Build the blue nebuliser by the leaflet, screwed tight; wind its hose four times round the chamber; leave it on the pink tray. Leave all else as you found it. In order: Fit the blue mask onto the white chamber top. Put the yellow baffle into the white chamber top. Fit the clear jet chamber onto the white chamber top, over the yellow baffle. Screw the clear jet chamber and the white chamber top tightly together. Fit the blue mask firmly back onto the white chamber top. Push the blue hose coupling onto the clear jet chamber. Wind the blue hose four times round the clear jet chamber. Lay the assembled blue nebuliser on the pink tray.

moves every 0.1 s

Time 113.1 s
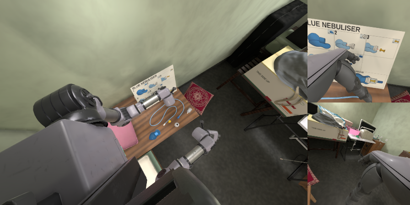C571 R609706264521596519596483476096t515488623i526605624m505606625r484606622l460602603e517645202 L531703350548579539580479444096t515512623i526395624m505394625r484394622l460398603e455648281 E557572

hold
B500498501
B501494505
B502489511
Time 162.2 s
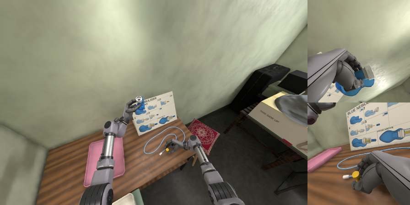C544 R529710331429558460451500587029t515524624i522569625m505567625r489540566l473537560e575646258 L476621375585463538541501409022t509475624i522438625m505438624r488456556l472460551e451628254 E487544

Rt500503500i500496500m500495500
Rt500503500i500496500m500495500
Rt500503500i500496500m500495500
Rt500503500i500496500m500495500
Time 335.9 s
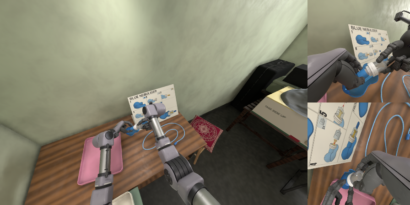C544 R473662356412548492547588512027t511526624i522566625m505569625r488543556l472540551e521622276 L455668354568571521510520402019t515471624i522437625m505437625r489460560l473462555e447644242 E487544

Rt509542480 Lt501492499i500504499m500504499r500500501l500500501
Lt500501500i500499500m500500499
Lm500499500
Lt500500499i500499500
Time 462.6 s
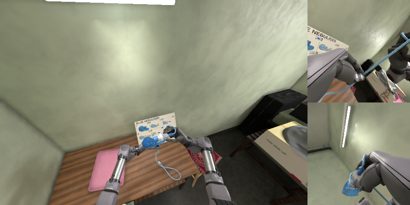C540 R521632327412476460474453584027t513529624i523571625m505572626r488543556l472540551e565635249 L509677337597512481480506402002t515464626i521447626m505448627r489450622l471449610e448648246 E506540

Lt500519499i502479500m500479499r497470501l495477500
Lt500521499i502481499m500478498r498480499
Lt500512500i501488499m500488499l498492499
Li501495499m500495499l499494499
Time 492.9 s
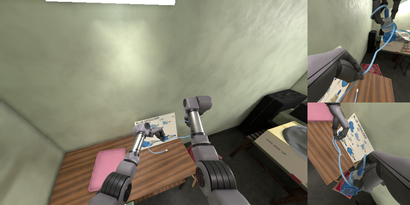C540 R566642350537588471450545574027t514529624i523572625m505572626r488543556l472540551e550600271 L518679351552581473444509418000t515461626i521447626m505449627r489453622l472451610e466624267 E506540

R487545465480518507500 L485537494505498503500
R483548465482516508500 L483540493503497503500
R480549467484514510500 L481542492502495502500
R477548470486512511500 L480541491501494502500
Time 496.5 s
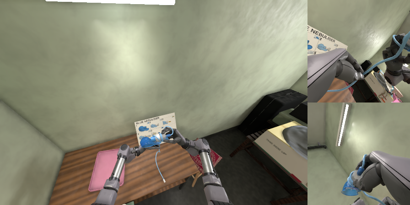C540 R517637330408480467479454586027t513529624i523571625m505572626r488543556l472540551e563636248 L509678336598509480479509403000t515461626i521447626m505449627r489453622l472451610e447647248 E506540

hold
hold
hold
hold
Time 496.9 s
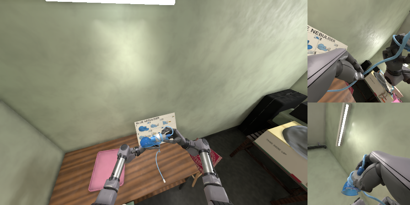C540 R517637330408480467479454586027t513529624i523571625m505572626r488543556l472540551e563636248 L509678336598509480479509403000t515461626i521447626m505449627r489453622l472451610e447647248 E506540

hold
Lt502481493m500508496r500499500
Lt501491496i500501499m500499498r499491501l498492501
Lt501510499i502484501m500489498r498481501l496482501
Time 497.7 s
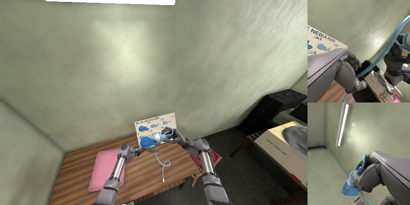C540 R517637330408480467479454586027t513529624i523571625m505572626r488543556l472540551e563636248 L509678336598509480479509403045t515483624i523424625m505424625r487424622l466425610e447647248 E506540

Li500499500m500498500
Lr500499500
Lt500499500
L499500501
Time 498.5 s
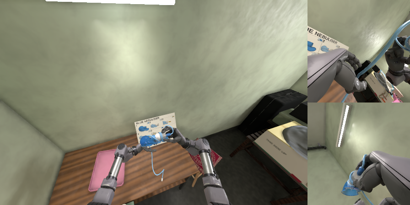C540 R517634330408478468481454587027t513529624i523571625m505572626r488543556l472540551e563638247 L503678338598509480479508403045t515483624i523423625m505423625r487423621l466422609e444646249 E506540

R499468501499505505500 L485499504
R499468501499504504500 L486501504498499500500
R499468501499504504500 L488506503495498501500
R499467501500504505500 L491511503491496502500
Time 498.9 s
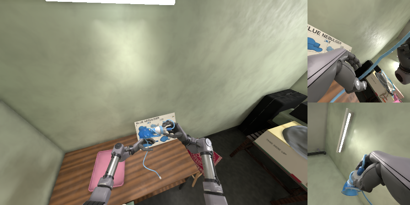C540 R517620331407473474489454588027t513529624i523571625m505572626r488543556l472540551e562643242 L498679339598509481481503402045t515483624i523423625m505423625r487423621l466422609e441646250 E506540

R499468501500505505500 L494514503489495502500
R498468502500505505500 L496517504488495503500
R498468502499505505500 L497518504487495503500
R499470501499504505500 L498517504487495503500
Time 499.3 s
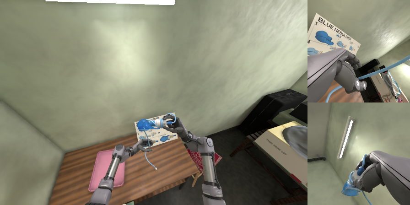C540 R516606332408467481498454589027t513529624i523571625m505572626r488543556l472540551e559645239 L496686341599510487488485402045t515483624i523423625m505423625r487423621l466422609e442647248 E506540

R500482500 L499511501492496502500
R500494500
L500500500
hold
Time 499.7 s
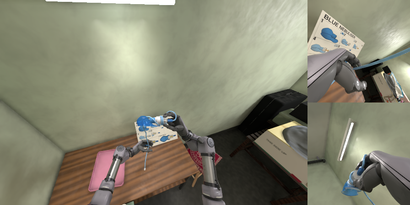C540 R516603332408465482500454589027t513529624i523571625m505572626r488543556l472540551e559645239 L496688341599510489491480402045t515483624i523423625m505423625r487423621l466422609e443647247 E506540

hold
hold
hold
hold
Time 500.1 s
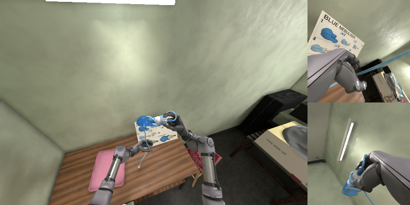C540 R516603332408465482500454589027t513529624i523571625m505572626r488543556l472540551e559645239 L496688341599511489491480402045t515483624i523423625m505423625r487423621l466422609e443647247 E506540

hold
hold
hold
hold
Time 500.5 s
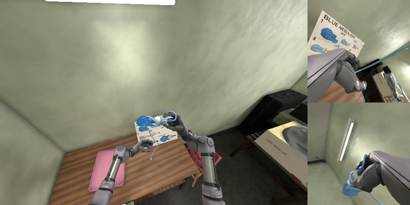C540 R516603332408465482500454589027t513529624i523571625m505572626r488543556l472540551e559645239 L496688341599511489491480402045t515483624i523423625m505423625r487423621l466422609e443647247 E506540

hold
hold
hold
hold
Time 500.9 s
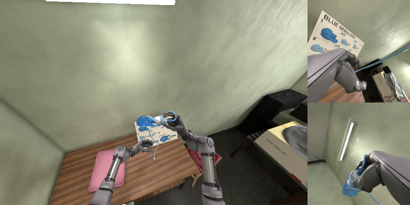C540 R516603332408465482500454589027t513529624i523571625m505572626r488543556l472540551e559645239 L496688341599511489491480402045t515483624i523423625m505423625r487423621l466422609e443647247 E506540

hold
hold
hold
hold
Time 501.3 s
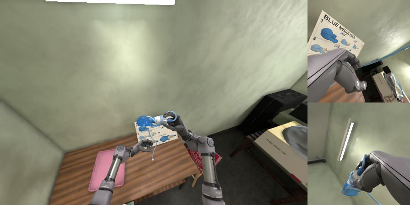C540 R516603332408465482500454589027t513529624i523571625m505572626r488543556l472540551e559645239 L496688341599511489491480402045t515483624i523423625m505423625r487423621l466422609e443647247 E506540

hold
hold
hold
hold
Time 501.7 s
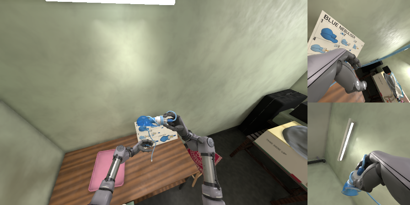C540 R516603332408465482500454589027t513529624i523571625m505572626r488543556l472540551e559645239 L496688341599511489491480402045t515483624i523423625m505423625r487423621l466422609e443647247 E506540

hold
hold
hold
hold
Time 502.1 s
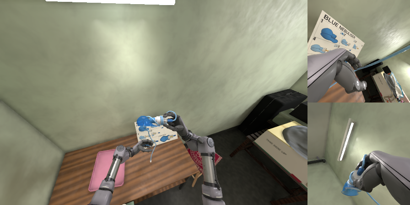C540 R516603332408465482500454589027t513529624i523571625m505572626r488543556l472540551e559645239 L496688341599511489491480402045t515483624i523423625m505423625r487423621l466422609e443647247 E506540

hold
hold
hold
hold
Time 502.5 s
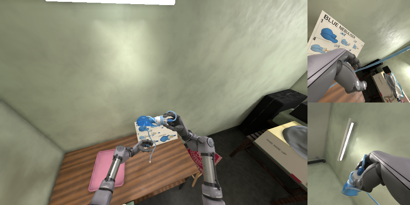C540 R516603332408465482500454589027t513529624i523571625m505572626r488543556l472540551e559645239 L496688341599511489491480402045t515483624i523423625m505423625r487423621l466422609e443647247 E506540

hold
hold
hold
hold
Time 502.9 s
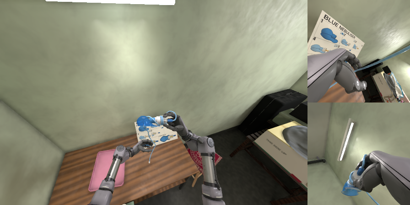C540 R516603332408465482500454589027t513529624i523571625m505572626r488543556l472540551e559645239 L496688341599511489491480402045t515483624i523423625m505423625r487423621l466422609e443647247 E506540

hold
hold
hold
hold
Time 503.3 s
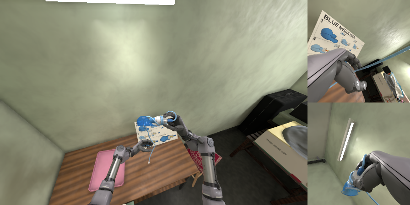C540 R516603332408465482500454589027t513529624i523571625m505572626r488543556l472540551e559645239 L496688341599511489491480402045t515483624i523423625m505423625r487423621l466422609e443647247 E506540

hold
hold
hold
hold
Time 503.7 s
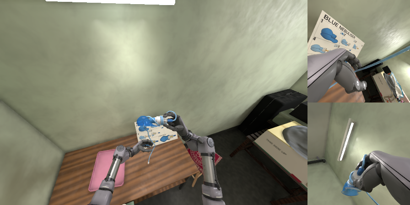C540 R516603332408465482500454589027t513529624i523571625m505572626r488543556l472540551e559645239 L496688341599511489491480402045t515483624i523423625m505423625r487423621l466422609e443647247 E506540

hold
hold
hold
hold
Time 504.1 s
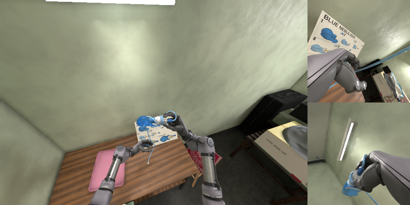C540 R516603332408465482500454589027t513529624i523571625m505572626r488543556l472540551e559645239 L496688341599511489491480402045t515483624i523423625m505423625r487423621l466422609e443647247 E506540

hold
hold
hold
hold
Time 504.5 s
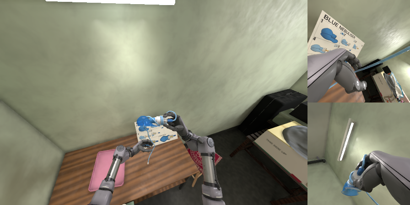C540 R516603332408465482500454589027t513529624i523571625m505572626r488543556l472540551e559645239 L496688341599511489491480402045t515483624i523423625m505423625r487423621l466422609e443647247 E506540

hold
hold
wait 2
Ll500501500
L500496501500498496500t500497501i500504500m500504500r500504500l501504500
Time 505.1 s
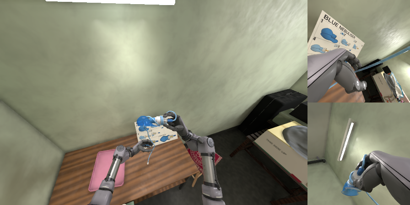C540 R516603332408465482500454589027t513529624i523571625m505572626r488543556l472540551e559645239 L496688341599511489491480402045t515483624i523423625m505423625r487423621l466423609e443647247 E506540

L501493502501496492500t500496500i500503500m500501500
L501491502502494490500t501481497i499510498m500505499
L501491501502494490500t500499500i500502500m500502500
L502491501502494489500t500492499i500505500m500503500
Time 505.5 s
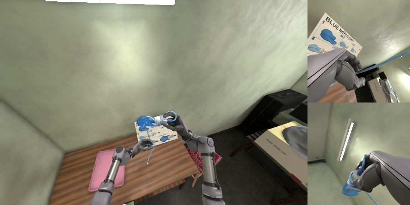C540 R516603332408465482500454589027t513529624i523571625m505572626r488543556l472540551e559645239 L496684342600499496496483402027t516471623i522431624m505428625r487427621l466426609e442648246 E506540

L502491502502494489500t499507502i500497501m500500501
L502490502502494489500t500505501
L501491502502495490500
L501495501501497494500
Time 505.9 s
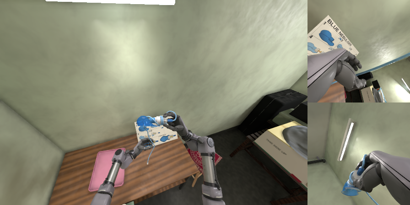C540 R516604331408465482500454589027t513529624i523571625m505572626r488543556l472540551e559645239 L497680343599483504501486401035t515478625i523428625m505427626r487427621l466426609e442649245 E506540

Lt500501500
hold
hold
Lt500496500i500504500m500504500r500503500l501504500
L501500500t500494500i500505500m500506500r500505500l501505500
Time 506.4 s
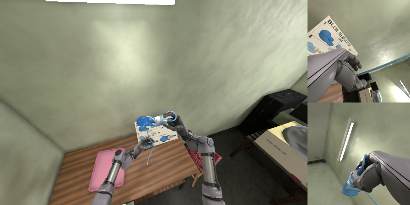C540 R516603332408465482500454589027t513529624i523571625m505572626r488543556l472540551e559645239 L497679343598482505502487401035t515478625i523429625m505428626r487428621l467427609e442649245 E506540

Li500505500m500506500l501505500
Lt500495500i500505500m500506500r500505500l501505500
Lt500495500i500505500m500506500r500505500l501505500
Li499505500m500506500r500505500l501505500
